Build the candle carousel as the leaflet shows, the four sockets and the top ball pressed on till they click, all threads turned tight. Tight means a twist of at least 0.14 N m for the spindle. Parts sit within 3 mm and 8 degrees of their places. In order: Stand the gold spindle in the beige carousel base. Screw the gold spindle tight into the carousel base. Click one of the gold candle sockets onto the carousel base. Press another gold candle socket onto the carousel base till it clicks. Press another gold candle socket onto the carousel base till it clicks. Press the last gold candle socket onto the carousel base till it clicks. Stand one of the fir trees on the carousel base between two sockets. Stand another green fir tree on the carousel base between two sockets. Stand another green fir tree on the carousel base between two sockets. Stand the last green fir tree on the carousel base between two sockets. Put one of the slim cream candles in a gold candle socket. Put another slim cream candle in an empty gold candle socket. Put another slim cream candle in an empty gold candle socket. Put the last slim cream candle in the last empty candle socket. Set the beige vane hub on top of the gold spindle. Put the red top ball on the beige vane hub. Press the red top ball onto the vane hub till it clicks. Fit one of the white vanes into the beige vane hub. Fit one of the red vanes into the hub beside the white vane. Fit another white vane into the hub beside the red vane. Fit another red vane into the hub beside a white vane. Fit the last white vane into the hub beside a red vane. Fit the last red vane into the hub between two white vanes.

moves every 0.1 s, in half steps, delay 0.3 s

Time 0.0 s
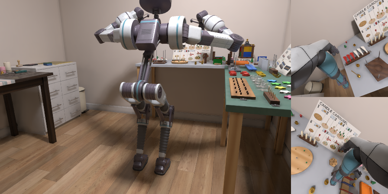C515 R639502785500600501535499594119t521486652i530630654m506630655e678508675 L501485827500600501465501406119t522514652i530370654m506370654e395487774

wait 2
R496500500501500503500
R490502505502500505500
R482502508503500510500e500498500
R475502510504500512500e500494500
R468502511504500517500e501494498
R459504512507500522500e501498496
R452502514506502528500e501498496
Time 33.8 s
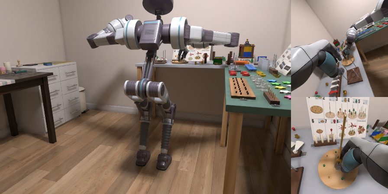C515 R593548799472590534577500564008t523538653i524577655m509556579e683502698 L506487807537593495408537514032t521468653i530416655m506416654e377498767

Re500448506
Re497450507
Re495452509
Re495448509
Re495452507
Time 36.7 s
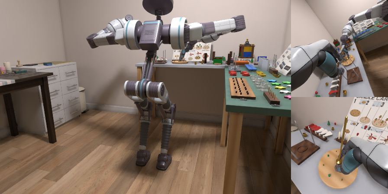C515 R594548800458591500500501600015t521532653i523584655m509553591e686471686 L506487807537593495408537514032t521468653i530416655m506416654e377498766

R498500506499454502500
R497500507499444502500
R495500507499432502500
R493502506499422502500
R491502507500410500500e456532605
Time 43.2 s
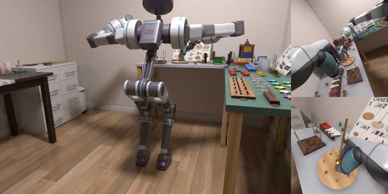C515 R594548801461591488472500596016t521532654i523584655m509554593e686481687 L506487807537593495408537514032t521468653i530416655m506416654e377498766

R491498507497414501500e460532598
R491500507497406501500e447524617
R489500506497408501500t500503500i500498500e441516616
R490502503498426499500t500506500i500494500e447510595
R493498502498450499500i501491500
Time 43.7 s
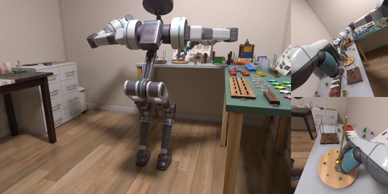C515 R593548801475591467420500560016t521532654i523584655m509554593e681492703 L506487807537593495408537514032t521468653i530416655m506416654e377498767

Rt500505500i501495500
R498502499498492499500t500502499i500499499
Rt501509498i501493498m500500498
Rt501514496i502486496m500499496
R500504500t502518495i503483495
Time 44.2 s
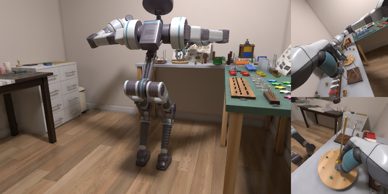C515 R593548801492591459402499518010t521536654i523579655m509555593e671495722 L506487807537593495408537514032t521468653i530416655m506416654e377498766

R501504498498504499500t501517495m500500496
R503504499498518499500t501517495m500500496
R505506498500536500500m500500496
R508506497501562498500t502517495m500500496e548490420
R508506495501582498500
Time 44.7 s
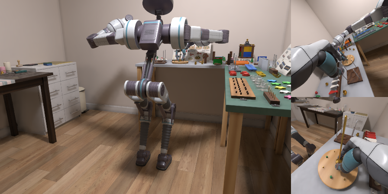C515 R593548801492590458402500520007t521538653i524577655m509554588e671495722 L506487807537593495408537514032t521468653i530416655m506416654e377498766

R509504493502592501500m500500496e554476386
R509506493502590501500e547470389
R507506492502580501500m500500497e536466407
R505506493502570501500m500501498e523466429
R504504495502564501500 Le500500500
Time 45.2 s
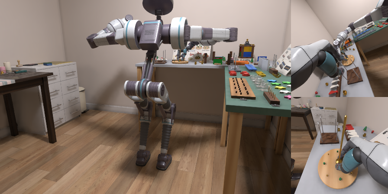C515 R593548801470591470432501573007t521538653i524577655m509554582e681492704 L506487807537593495408537514032t521468653i530416655m506416654e377498766

R503504493503558499500
R501506492503556499500
R500504494501554498500
R500504494500556500500
R500506494500558500500t504516496m500501499
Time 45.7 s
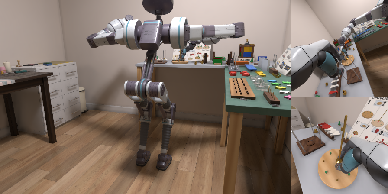C515 R594548800459591492483501599007t521538653i524578655m509555579e687484687 L506487807537593494408537514032t521468653i530416655m506416654e377498766

R498506493501560498500
R498504493501568498500
R497504492501578498500
R494504493499586497500e475516589
R491504495499590497500e458504621
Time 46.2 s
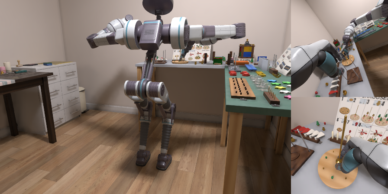C515 R594549800460591514533501594008t522538653i524578655m509556579e688485684 L506487807537593495408537514032t521468653i530416655m506416654e377498766

R491504495499592497500e443506639
R491504496498592495500e431514647
R493504497498582495500e428520631
R494504500498562495500e438514601
R496502500497538497500
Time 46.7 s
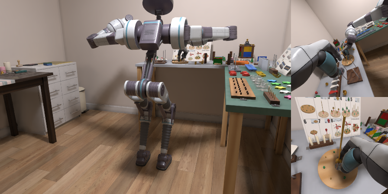C515 R594549799479590538589501545008t523538653i524577655m509556578e680489705 L506487807537593495408537514032t521468653i530416655m506416654e377498767

hold
hold
hold
hold
R502502501t502509498i501492498
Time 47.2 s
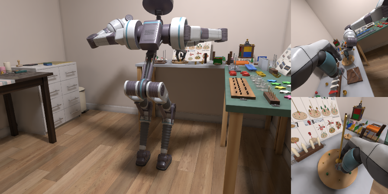C515 R593548799496590543600500509008t522537653i524577655m509556578e669492725 L506487807537593495408537514032t521468653i530416655m506416654e377498767

R502500501t500499500i500499500
R502498501i500501500
hold
R500496500500498500500t501500500i500501500
R500496500500496500500t500499500i500501500
R502496501500482500500t500496500i499504500
R504500501500464500500
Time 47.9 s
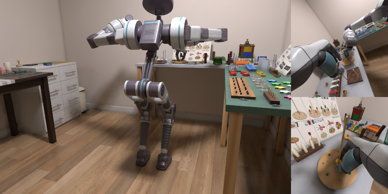C515 R593548799496591542600500509012t522535654i524579655m509556578e669492726 L506487807537593495408537514032t521468653i530416655m506416654e377498767

R508500501500436500500m500500501e561482403
R510500502499412502500m500499507e573478365
R511498504501400503500t500501500i500501500m500498509e572484345
R509498504503398503500m500498509e556492352
R507496505503408503500m500500506e539494382
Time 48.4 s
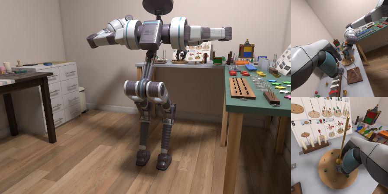C515 R593548799484591538591499541017t522531654i523583655m509556579e675490716 L506487807537593494408538514032t521468653i530416655m506416654e377498766

R504498506500418504500m500499504e526488416
R503498508500424504500m500500503
R503498508502432505500m500500503e508476467
R503496508502442505500
R503496508500446504500
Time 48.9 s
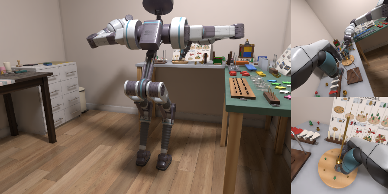C515 R594548800462592513534501594016t522532654i523584655m509553591e687486687 L506487807537593495408537514032t521468653i530416655m506416654e377498766

R502498507501446503500e494490517
R499498508501446503500e496512522 Le502498501
R497498507501446503500e493544529
R496504505499446502500e493558534
R497498507499442502500
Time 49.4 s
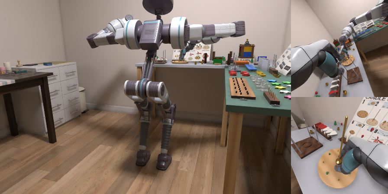C515 R594548800459591493484500599016t522532654i523584655m509554593e687481685 L506487807537593495408537514032t521468653i530416655m506416654e377498766

R495500507499432502500
R493496508499422502500
R490500505497412501500e452528608
R489500506497404501500t500502500i500499500e440514623
R490500505497416501500t500505500i500495500
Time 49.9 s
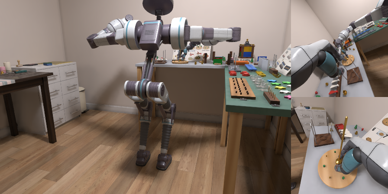C515 R594548801468591474436500576016t522532654i523584655m509554593e684492696 L506487807537593495408537514032t521468653i530416655m506416654e377498767

R492500503498440499500t499506500i500492500
R496498500499466497500t499505500i500495500
Rt499502500i500499500
Rt501507498i501494498m500500499
R500502500498500499500t502513496i502488496m500500496
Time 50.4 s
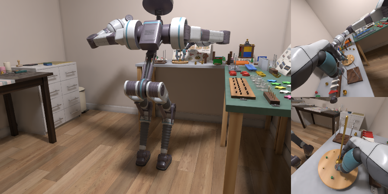C515 R593548801491591459402499521010t522536654i523579655m509554593e672497720 L506487807537593494408537514032t521468653i530416655m506416654e377498767

Rt502518495i503483495
R500504500t502517495m500500496
R502504501500512500500t502517495m500500496
R504506500500528500500m500500496e521496467
R507506498500554500500m500500496
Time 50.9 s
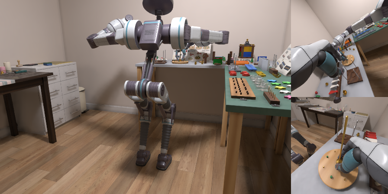C515 R593548801493591458402500518008t521537653i524578655m509554590e671497722 L506487807537593495408537514032t521468653i530416655m506416654e377498767

R508506497500576500500
R510506495500590500500m500500496e555484388
R511506494502592501500e549472388
R509506493503586499500m500500496e541462398
R507506492503574499500
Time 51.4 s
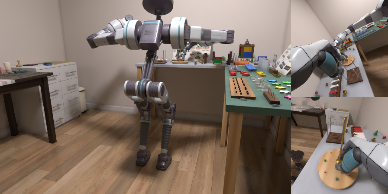C515 R593549801477590464417501556008t522537653i524577655m509554584e677496711 L506487807537593495408537514032t521468653i530416655m506416654e377498766

R505506493502566501500m500501498
R505506493502562501500
R503506493502560501500
R503504493501558498500
R501506492501558498500
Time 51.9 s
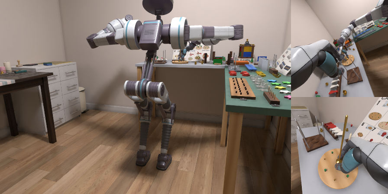C515 R594549801460591486470501595008t523538653i524578655m509555579e686488689 L506487807537593495408538514032t521468653i530416655m506416654e377498766

R501506492501560498500
R500506494500562500500
R498506493498568499500
R497506492499576497500
R497504492501584498500e476514581
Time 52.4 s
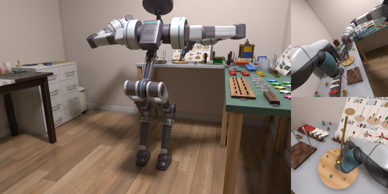C515 R594549800459591509521500598008t523538653i524578655m509555579e688487683 L506487807537593494408537514032t521468653i530416655m506416654e377498766

R494504493501590498500
R492504493499592497500e443512637
R489504496497594497500e430518651
R491504496497584497500e427516635
R493504497498564495500
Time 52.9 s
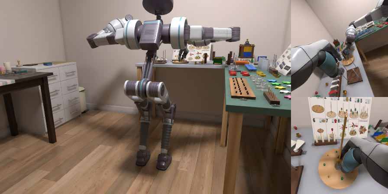C515 R594549799473590534579501561008t522538653i524578655m509555579e684491697 L506487807537593495408537514032t521468653i530416655m506416654e377498767

R494504498498540495500
R496504499
R498504499498506499500
hold
hold
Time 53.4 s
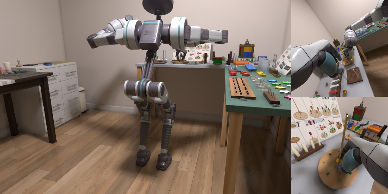C515 R593549799496590543600500510008t522538653i524578655m509555579e670496724 L506487807537593494408537514032t521468653i530416655m506416654e377498767

R500502500t501509498i501491498
R500500500t500501500i500499500
R500498500500498500500t500499500i500501500
hold
R500496500t500499500
R500496500500496500500i500501500
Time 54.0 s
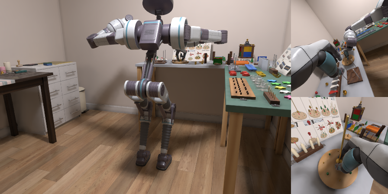C515 R593548799497591542600500509010t522537653i524579655m509555579e669496725 L506487807537593495408537514032t521468653i530416655m506416654e377498766

R502496501500482500500t500496500i499504500
R504500500500464500500e534484449
R506500500499436502500t500498500m500500502
R509500504499412502500m500499507e576476364
R511498504501400503500m500498509e572482345
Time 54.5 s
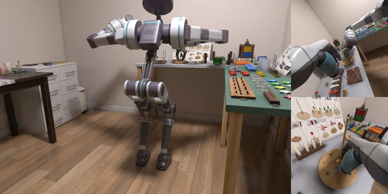C515 R593548799493591541598499518014t522534653i523582655m509555579e670495723 L506487807537593494408537514032t521468653i530416655m506416654e377498766

R509496505503400503500m500499509e558484353
R507496505502408505500m500501506e539486382
R506498507502416505500m500501504e524486415
R503500508500424504500e514484447
R503496508502434505500m499500502e507470471
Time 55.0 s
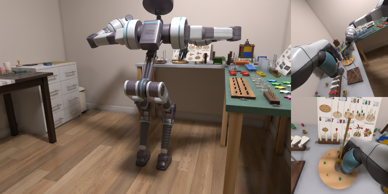C515 R594548799467592524559500581015t522533653i523584655m509553589e684490695 L506487807537593495408537514032t521468653i530416655m506416654e377498766

R503496508502442505500
R503498508501444503500m500500501
R502498507501444503500
R500498506501444503500
R497500507499446502500e492536533
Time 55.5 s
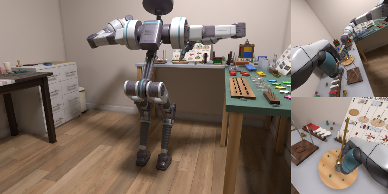C515 R594548800459591500502501600016t522533653i523584655m508554593e688484683 L506487807537593495408537514032t521468653i530416655m506416654e377498766

R497500507499444502500e489556541
R495500507499436502500
R495500507499426502500
R491500507499418502500
R489500506497408501500e448528615
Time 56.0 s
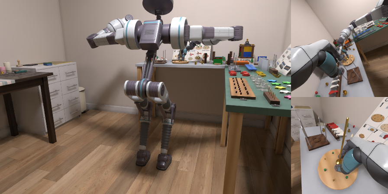C515 R594548801463591481455500589016t522533653i523584655m509554593e686490690 L506487807537593495408537514032t521468653i530416655m506416654e377498766

R490500505497406501500t499502500i500496500e438516622
R490498505497422501500t499505500i500493500e444506601
R493500502498446499500i501493500e458502570
R497498501498472499500t500501500i501493500
R500500500t500503499i500496499m500500499
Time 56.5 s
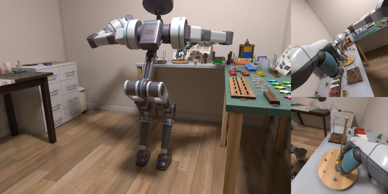C515 R593548801485591461406499534014t521534653i523582655m509554593e676498713 L506487807537593495408537514032t521468653i530416655m506416654e377498766

Rt501510497i501490496m500500497
R500502500499500497500t501516495i502485494m500499496
R500504500t502516495i503484494m500500496
R500504500500504500500t501516496i503484495m500500496
R503506499500518500500m500500496
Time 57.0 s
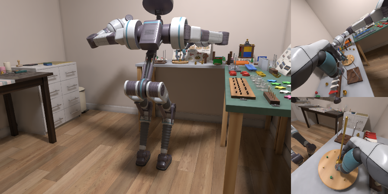C515 R593548801492591458402499517009t522536653i523577655m509554591e671499722 L506487807537593495408537514032t521468653i530416655m506416654e377498766

R505506498500536500500m500500496
R508506497500562500500m500500496e548490420
R510506495500584500500
R511506494500594500500m500500496
R509506493502592501500e547474387
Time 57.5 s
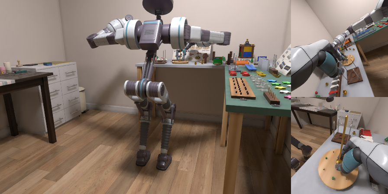C515 R593549801486591460406500534008t521537653i525576654m509554585e673499718 L506487807537593495408537514032t521468653i530416655m506416654e377498766

R507506492502582501500e536466405
R505506491502570501500t503515496m500501498
R505506493502564501500
R503506493503560499500
R501506492503558499500e511500461
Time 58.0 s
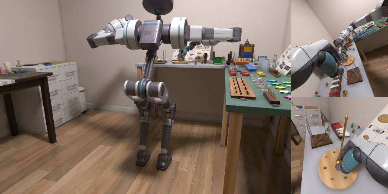C515 R594549801463591480454501589007t521537653i525577655m509554580e685492694 L506487807537593495408537514032t521468653i530416655m506416654e377498766

R499506491500558500500e507532471
R499508491500562500500e503556480
R497508490501568498500e497570497
R497506490501574498500e489574517
R495506492501582498500
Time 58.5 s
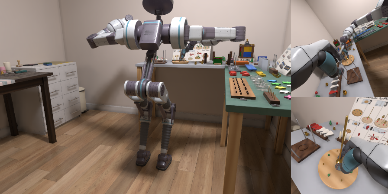C515 R594549800458591501505501600008t521537653i525577655m509555579e688491683 L506487807537593495408537514032t521468653i530416655m506416654e377498766

R495506492501590498500
R494506493501582498500
R493504495499560497500e468520584
R495504496499534497500
R496504499499514497500
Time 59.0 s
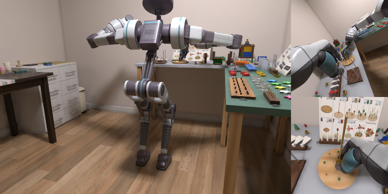C515 R594549799468590529568500573008t522538653i525577655m509555579e685506690 L506487807537593495408537514032t521468653i530416655m506416654e377498766

hold
hold
hold
Re500486504
Re502468505
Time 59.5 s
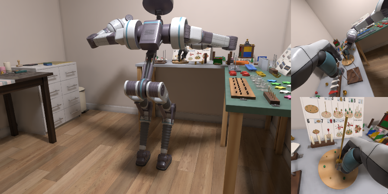C515 R594549799476590535582500557008t521538653i525577655m509555579e680509701 L506487807537593495408537514032t521468653i530416655m506416654e377498767

R498506499e504456506
Re504454506
Re501452509
Rt504514496m500501500e498452510
Re499452508
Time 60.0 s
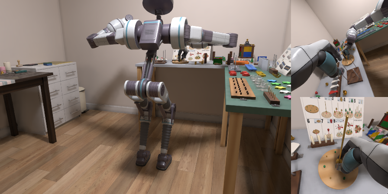C515 R594549799476590535582500557008t521538653i524577655m509555579e681503702 L506487807537593495408537514032t521468653i530416655m506416654e377498766

Re496454509
hold
R500504500
hold
hold
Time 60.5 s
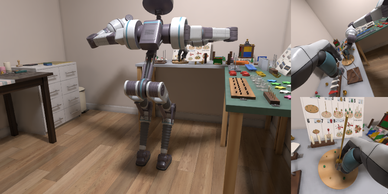C515 R594549799476590535582499558008t522538653i524577655m509556579e681491703 L506487807537593495408537514032t521468653i530416655m506416654e377498766

R498502499t503513497i501486496
R500500500t501506499i500493499
R500498500t500499500i501500500
R500498500500498500500i501500500
R498498499i500501500e503490497
R500496500500496500500t501500500
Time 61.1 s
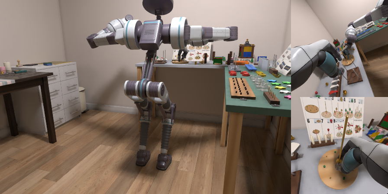C515 R594549799476591535582500558009t522537653i524577655m509556579e681490703 L506487807537593495408537514032t521468653i530416655m506416654e377498766

R500496500500484500500t501498500i500501500
R503498503500466500500t500497500i500502499
R505500504499442502500i500502499
R506500507499422502500t500500499i500502499e531488407
R506498507499420502500t500501500m500499502e523478423
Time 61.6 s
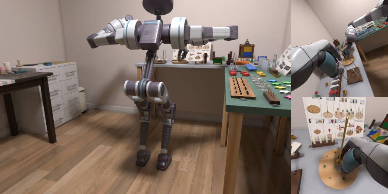C515 R594548799474591533579499562012t523535653i524580655m509556579e682488701 L506487807537593495408537514032t521468653i530416655m506416654e377498766

R506496507501426503500t499500500i499502500m500499507e514468446
R503496508500432504500m500500507e508472467
R503498508500438504500m500500507
R503498508501444503500m500500507
R502500507501446503500m500500503
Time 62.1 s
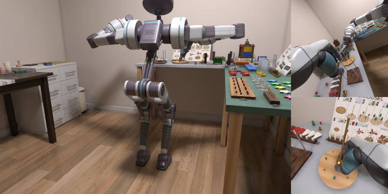C515 R594548799461591512530501595015t522533653i524583654m509555581e687485685 L506487807537593495408537514032t521468653i530416655m506416654e377498766

R499498508501446503500m500500503
R499498508501444503500t500499500m500500502e492534531
R497500507499442502500e489564541
R497502507499438502500m500500502e486572548
R495502507499426502500e475562572
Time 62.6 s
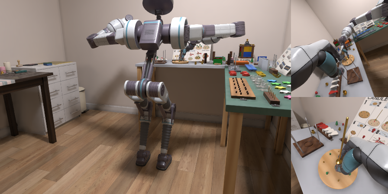C515 R594548800460591491480500598016t522533653i523584654m509555590e687482686 L506487807537593495408537514032t521468653i530416655m506416654e377498766

R493500506499414502500e461548596
R489498506497406501500e448532615
R487500506497406501500e439518620
R490500505497422501500t500504501i500497501e444508601
R493500502498446499500t500507501i500494501
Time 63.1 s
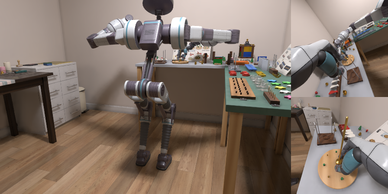C515 R594548801471591470428500569016t522532653i523584654m509555593e682497701 L506487807537593495408537514032t521468653i530416655m506416654e377498767

R498500499498470499500t500510500i501491500
Rt500502499i500498499
Rt501506497i501495497m500499497
R498502499499500497500t501512496i502489496m500499496
R499504502t501514496i502487496
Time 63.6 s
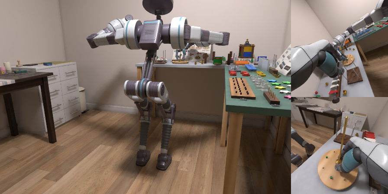C515 R593548801491591459402499518010t522536654i523579655m509555593e671500721 L506487807537593494408537514032t521468653i530416655m506416654e377498766

R499504502498502499500t501515496i502487496m500500496
R502506501500514500500m500500496
R503506499500532500500i502488497m500500496
R507506498500558500500m500500496e546492425
R510506495500582500500m500500496
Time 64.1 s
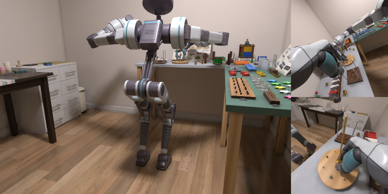C515 R593549801493591458402500518008t522537653i524577654m509554589e670500722 L506487807537593495408537514032t521468653i530416655m506416654e377498766

R511506494502592501500
R509506493502592501500m500500496e551474384
R507506492502584501500
R505508493502574501500
R505508493502566501500i501487496m500502499
